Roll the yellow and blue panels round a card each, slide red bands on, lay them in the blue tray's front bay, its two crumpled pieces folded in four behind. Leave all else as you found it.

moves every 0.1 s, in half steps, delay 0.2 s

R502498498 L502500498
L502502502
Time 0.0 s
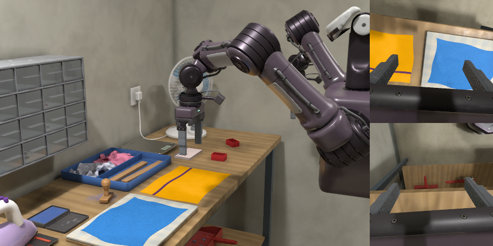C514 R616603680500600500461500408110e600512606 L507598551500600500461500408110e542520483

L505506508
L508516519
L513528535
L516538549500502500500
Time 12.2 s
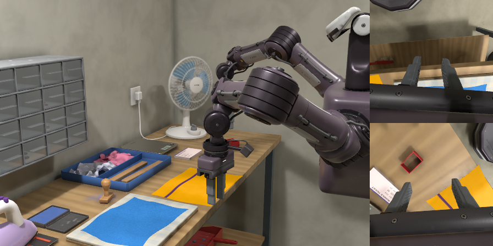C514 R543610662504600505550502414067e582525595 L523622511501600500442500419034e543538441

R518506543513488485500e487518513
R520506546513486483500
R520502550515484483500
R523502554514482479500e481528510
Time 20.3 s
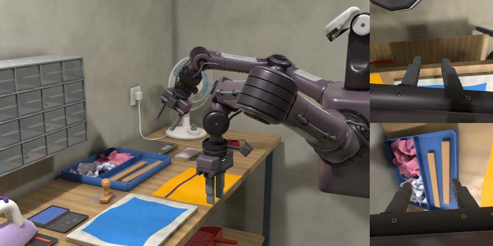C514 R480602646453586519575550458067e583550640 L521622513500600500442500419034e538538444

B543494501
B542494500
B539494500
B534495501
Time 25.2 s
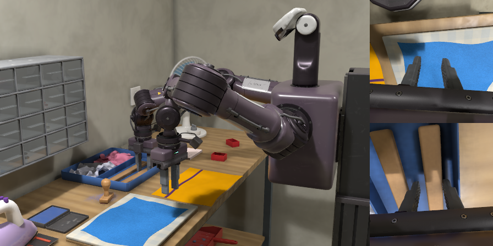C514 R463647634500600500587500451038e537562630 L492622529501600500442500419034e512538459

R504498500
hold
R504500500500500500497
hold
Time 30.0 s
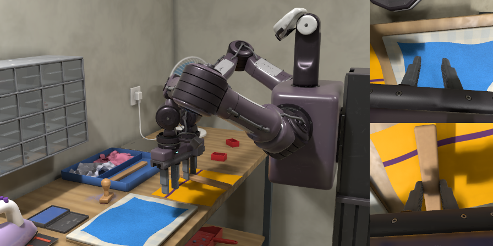C514 R508638591500600500556500583027e553537643 L492622529501600500442500419034e512538460

R508534495500484498500e485512489
R504524500500490500500e491506491
hold
R504502502
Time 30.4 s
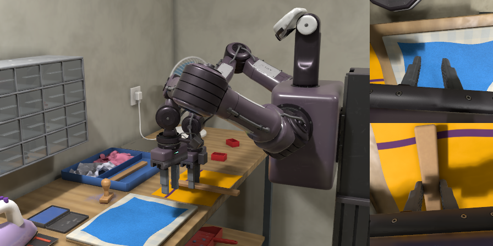C514 R510645589500600500544500590027e551539641 L492623529501600500442500419034e512538460

hold
hold
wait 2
R500498500
R498498500
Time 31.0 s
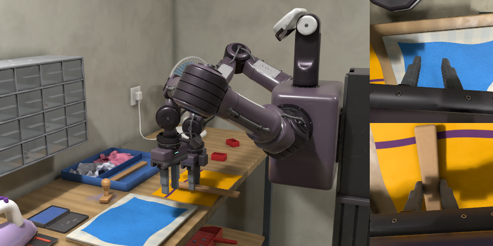C514 R510645589500600500544500590027e551539641 L492622529501600500442500419034e512538460

hold
hold
hold
R494500504
R487500507
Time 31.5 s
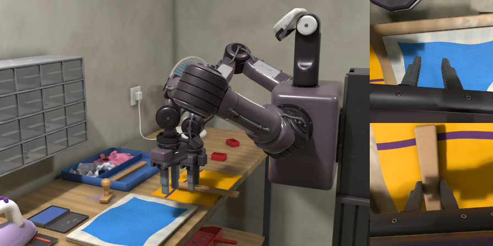C514 R509645589500600500544500590027e551540641 L492622529501600500442500419034e512538460

R477502512
R471504514
R473502514
R481500512
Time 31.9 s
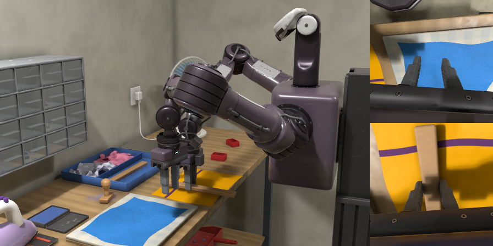C514 R505646591500600500544500590027e549541640 L492622529501600500442500419034e512538460

hold
hold
hold
hold
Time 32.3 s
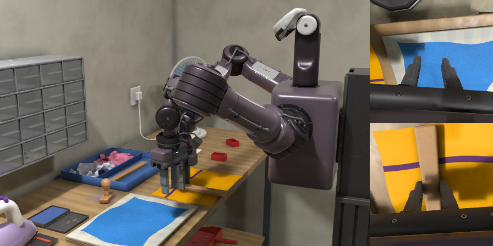C514 R501646593500600500544500590027e549541639 L492622529501600500442500419034e512538460

hold
R502500502
R502502502
R502504500
R502504500
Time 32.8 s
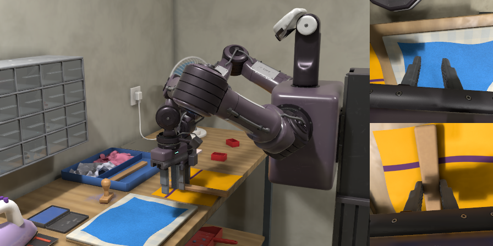C514 R501646593500600500544500590027e549541639 L492622529501600500442500419034e512538460

hold
R502502502
R502504502
R502504500
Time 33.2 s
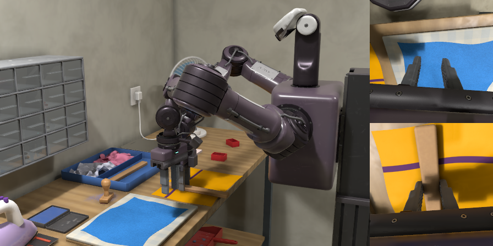C514 R501647593500600500544500590027e549542639 L492622529501600500442500419034e512538460

R502502500
R502502502
R504504502
hold
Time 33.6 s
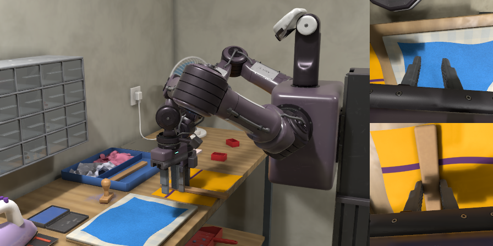C514 R501648592500600500544500590027e548542639 L492622529501600500442500419034e512538460

R502498502
hold
R502500502
hold
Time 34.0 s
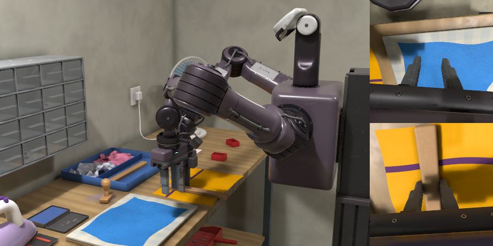C514 R501648592500600500544500590027e548542639 L492622529501600500442500419034e512538460

hold
hold
R504500502500500500509
hold
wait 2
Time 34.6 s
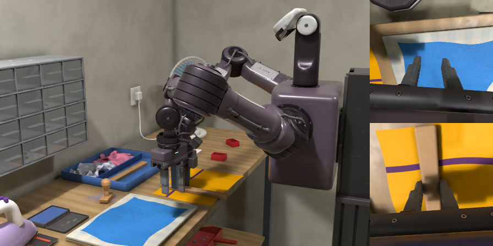C514 R501648592500600500544500590027e548542639 L492622529501600500442500419034e512538460

hold
R502498500
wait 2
R502494502 L509500507
R502490502 L515504517500500500497
R502482500 L525510530500502500500
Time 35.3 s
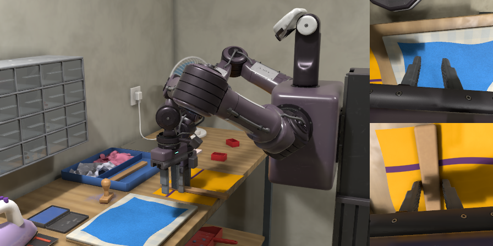C514 R501648592500600500544500590036e548542639 L492622529501600500442500419034e512538460

R502476500 L534514543
R496474500 L543518553
R488476499500500500497 L547520556500502500500e477486556
R475482494 L547520556e479486562
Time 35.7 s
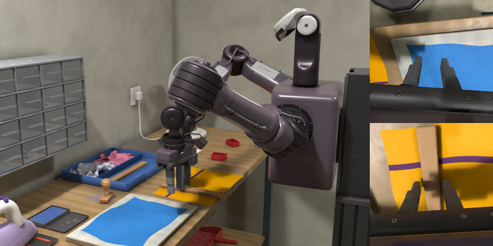C514 R501644592500600500544500590036e550540639 L498625537500600500441500419031e508536468

R465490491 L545518556502502502497e479490564
R457496490 L545520556502504502500e480494568
R457498490 L545520556
R463498491500500500497 L538522551e475514566
